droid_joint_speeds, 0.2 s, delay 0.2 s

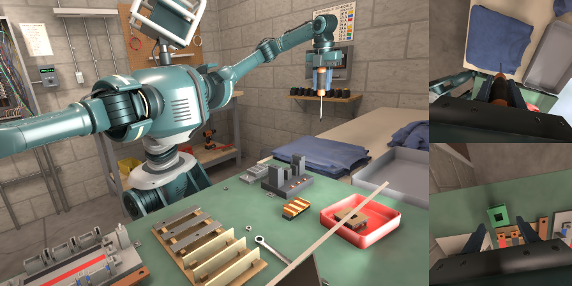R joints 100 92 -101 62 -89 89 -105, 313 -701 83, 0 2 -100, -97 25 1, 66. L joints 138 62 -121 95 112 -101 104, 431 371 267, 0 0 -100, 97 -24 0, 33. Torso joints 374. Base. Camera 643 -582 401, -58 75 -33, 81 58 -10

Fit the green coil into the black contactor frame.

[0.00, 0.00, -0.01, -0.01, 0.01, -0.01, -0.01, 0.40, 0.00, 0.00, 0.00, 0.00, 0.00, 0.00, 0.00, 1.00, 0.000, 0.000, 0.000, 0.00]
